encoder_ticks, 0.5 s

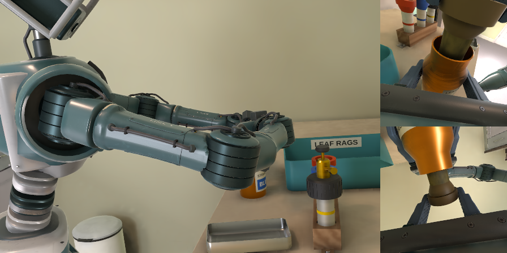R joints 69 42 -82 92 -22 35 -87, 508 -5 1008, 10 99 -14, -100 10 0, 53. L joints 67 26 -83 63 -34 64 -93, 508 -8 900, -24 -91 -35, -97 25 1, 72. Torso joints 378. Base. Camera 15 -1061 1280, 30 93 -21, 94 -32 -11
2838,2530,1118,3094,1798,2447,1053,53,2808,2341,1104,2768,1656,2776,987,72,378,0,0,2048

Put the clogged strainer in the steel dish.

2994,2548,1107,3113,1773,2496,1204,43,2809,2340,1104,2769,1656,2776,988,62,378,0,0,2048
